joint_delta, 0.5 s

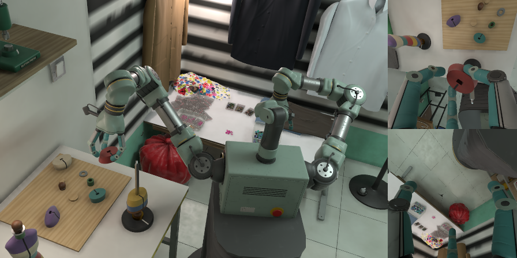R joints 117 29 -86 114 -101 117 138, 380 -95 169, 0 0 -100, 0 100 0, 142, tips 0 -82 147, 71 41 147, -71 41 147. L joints 134 37 19 105 -83 -124 63, -61 539 340, -21 21 -95, 97 20 -17, 44, tips 0 33 147, 21 -12 144, -28 -17 147. Torso joints 171. Base. Camera -988 294 1191, 79 -3 -62, 3 -100 8

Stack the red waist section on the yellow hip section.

R500499500501500500501500 L481480380582416487517485t500494499i500500500m507508497 B500500500
